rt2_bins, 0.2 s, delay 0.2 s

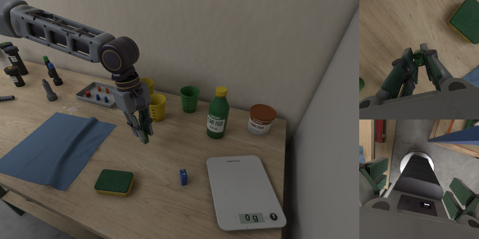R 345 67 400, 0 0 -100, 0 -100 0, 112. L 419 644 105, 16 -6 -99, -37 -93 -1, 17. Camera 703 268 541, -30 70 -65, 92 38 -1

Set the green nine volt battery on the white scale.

0 129 129 128 128 128 128 0 152 127 128 128 128 128 231
